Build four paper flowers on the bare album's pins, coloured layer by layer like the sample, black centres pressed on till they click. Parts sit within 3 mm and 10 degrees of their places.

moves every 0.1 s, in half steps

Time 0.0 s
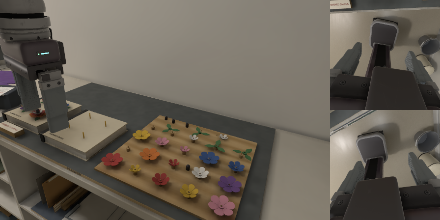C527 R448549337501600500575500434094e427427319 L400533380501600500576499434094e359421367

R497498500 L497498500
B500499502
B500496509
B500491518
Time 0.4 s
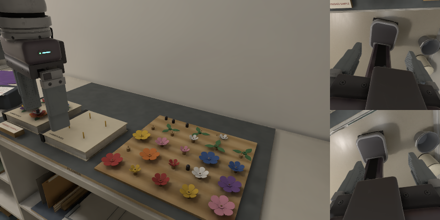C527 R448549338501600500577500436094e427427320 L399533381501600499577499436094e359421366

B500486528
R501500496 B499482536
B499478545
B500474552
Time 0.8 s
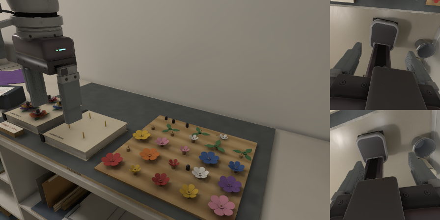C527 R450549344500600500583500445094e431427323 L397533381501600500583499445094e359421362

B501471560
B500468566
B500465572
B501463576
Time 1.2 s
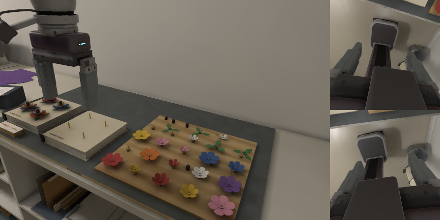C527 R453549355500600500593500462094e438427330 L393533381501600500593499462094e359421355

B501461579
B501460582
B501459584
L499500498 B501459585
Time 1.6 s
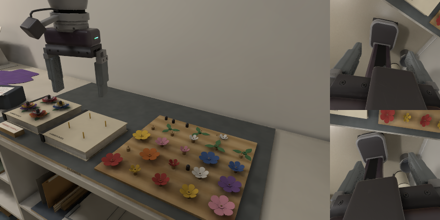C527 R453549368500600500599500486094e444427341 L389533379501600500599499486094e361421347

B501459584
B501459583
B501460581
B501463576
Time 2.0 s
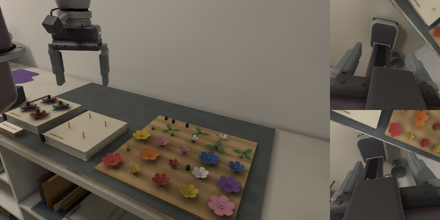C527 R449549382500600500600500510094e447427353 L385533377501600500600499510094e366421339

B501465572
B500468566
B500470561
B500474554
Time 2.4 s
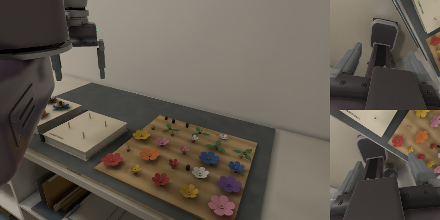C527 R444549392500600500596500528094e448427364 L382533375501600500596499528094e371421334

B500478545
B500482537
B500486528
B500491519
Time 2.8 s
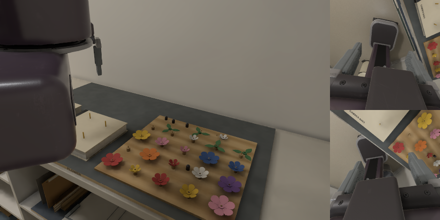C527 R441549397500600500593500538094e447427370 L381533373501600500593499538094e374421331

B500495510
hold
hold
hold
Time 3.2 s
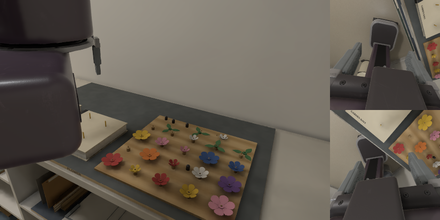C527 R440549397500600501592500539094e447427371 L380533373501600500592499539094e375421331

hold
hold
R501504498 L501504498
R501516498e500518500 L501518498e500518500
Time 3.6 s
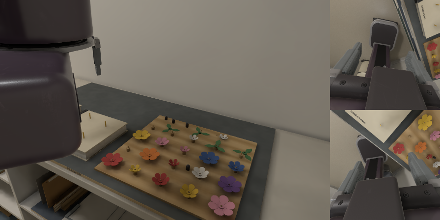C527 R441550397500600500592500539094e447427371 L380534373501600500592499539094e375422331

R499534498e500536500 L499534498e500536500
R499546498e499548502 L499546496e499546502
R499550498e498548506 L499550496e501546504
R501548498e499548504 L501548498e501546504
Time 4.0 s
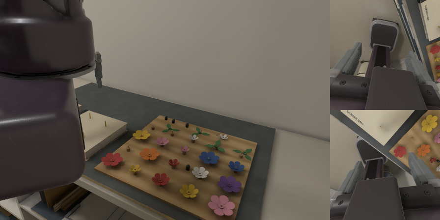C527 R440560397500600500592500539094e447436372 L380545373501600500592499539094e375430332

R501542496e500544500 L501544498e500544500
R501536496e501538496 L501536498e499540496
R499526496e503532490 L499526496e499536489
R499510498
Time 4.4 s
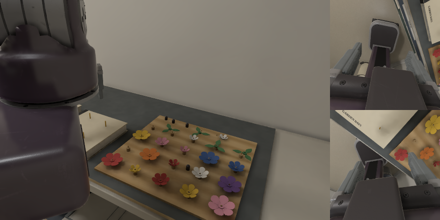C527 R441567397500600501592500539094e447445371 L380552373501600500592499539094e375439331

hold
hold
hold
hold
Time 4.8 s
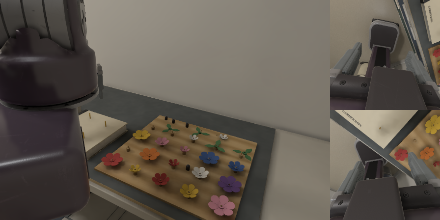C527 R440567397500600500592500539094e447445371 L380551373501600500592499539094e375439331

E496500
E478500
E448500
E413500
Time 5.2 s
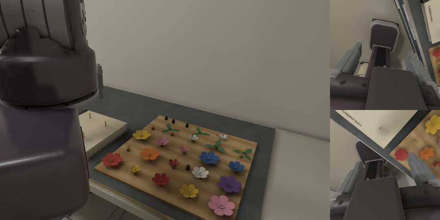C527 R440567397500600501592500539094e447445371 L380551373501600500592499539094e375439331

E383500
E366500
R500498498 E365500
E380500
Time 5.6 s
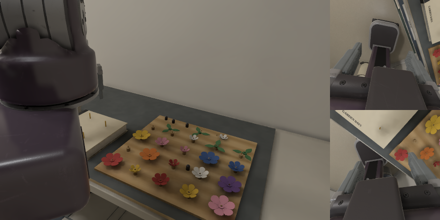C527 R441567397500600501592500539094e447445371 L380551373501600500592499539094e375439331

E409500
E445500
hold
hold
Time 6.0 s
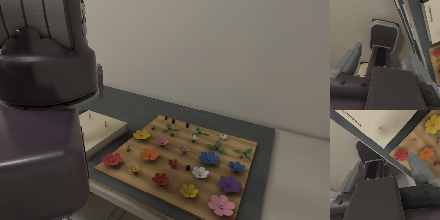C527 R441567397500600500592500539094e447445371 L380551373501600500592499539094e375439331

hold
hold
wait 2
R517504499500502500470
R536510500500504500500
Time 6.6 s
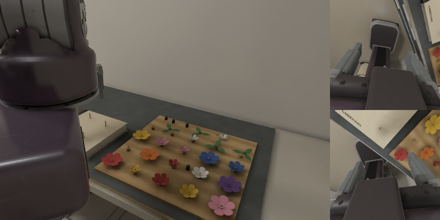C527 R442567397500600500592500538086e448445371 L380551373501600500592499539094e375439331

R558518503500508500500
R576524504500510500500
R591528506500510500500
R599530507502510499500
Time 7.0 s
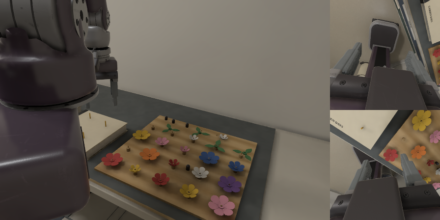C527 R457572399499600500595501533064e457449376 L380551373501600500592499539094e375439331

R603532506502510499500
R603532506500510497500
R603532506500510497500
R603532506500510497500
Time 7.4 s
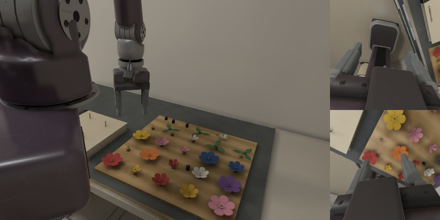C527 R478579401499600500597501526064e473456380 L380551373501600500592499539094e375439331

R605532507502510499500
R605530507502510499500
R605530507500510497500
R603532506500510497500
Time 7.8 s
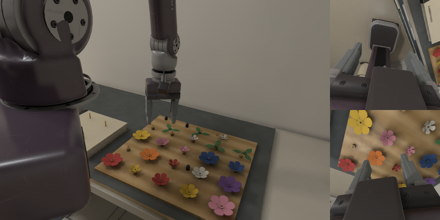C527 R500586403499600500598501519064e489464381 L380551373501600500592499539094e375439331

R603532506500510497500
R605532507500510497500
R605532507500510497500
R602530507500510497500
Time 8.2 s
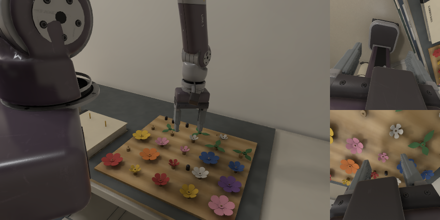C527 R522594404499600500599501511064e502474380 L380551373501600500592499539094e375439331

R595528508500510497500
R583524506500508497500
R564518504502508499500
R542510503502506499500
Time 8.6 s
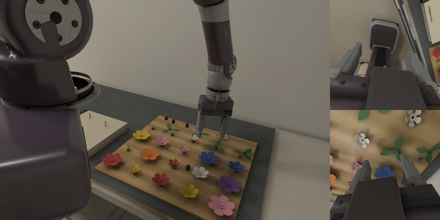C527 R539600406499600500600501505064e511485378 L381551373501600500592499539094e374439331

R523504500
hold
hold
hold
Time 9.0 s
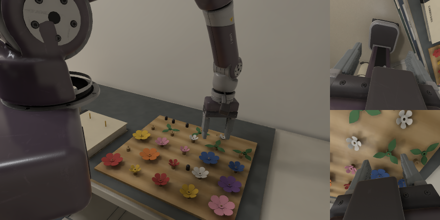C527 R543600406499600500600501504064e513487378 L380551373501600500592499539094e374439331

hold
hold
R499496498
hold
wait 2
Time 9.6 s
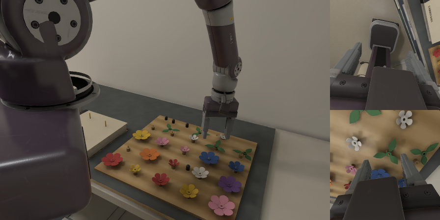C527 R542600406500600500600500504064e513486378 L380551373501600500592499539094e375439331

R496510498
R496522498500502500500
R496530498
R497528500
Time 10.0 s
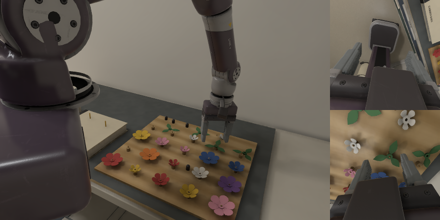C527 R542604406500600500600500503064e513490379 L380551373501600500592499539094e375439331

R496526498
R499520498
R500514497
R500508497
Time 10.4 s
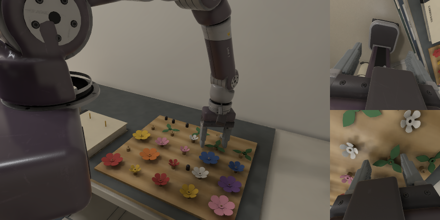C527 R542609406499600500600501503064e514494379 L380551373501600500592499539094e374439331

hold
R499500498
R499498498499500498494
hold
